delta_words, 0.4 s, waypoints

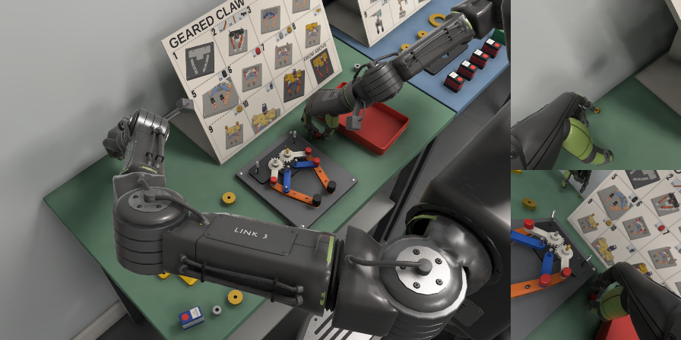R 147 900 727, 0 100 -1, -91 1 42, 7, tips 15 34 125, 23 55 125, 6 56 125, -10 40 63, -21 39 57. L -249 879 640, 0 100 -1, 70 -1 -72, 55, tips 15 1 124, 15 -95 126, 6 -44 74, -10 -40 66, -22 -39 60. Base. Camera 915, 0 82 57, 100 0 0

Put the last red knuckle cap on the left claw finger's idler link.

R up 4 away 1 tipaway 0 close 7t501511497i499495498m500495498r500500495l500501496 L right 0 open 1t500500500i500499500m500501500r500500500l500500500 B500500500
